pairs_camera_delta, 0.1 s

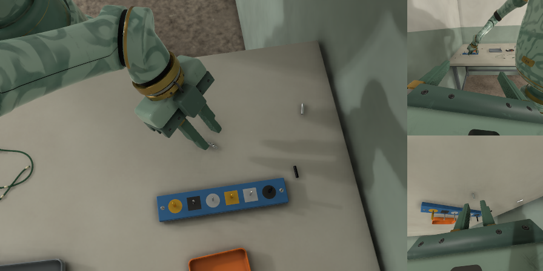R 5 -3 652, 48 57 66, 59 -77 24, 24. L -190 -648 671, 20 95 -24, -95 25 21, 110. Camera 658, -2 -32 -95

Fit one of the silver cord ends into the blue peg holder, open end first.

R: position x=+8 y=+12 z=+14 rotation rx=+0.0 ry=-0.3 rz=-0.8 | L: position x=+0 y=+0 z=+0
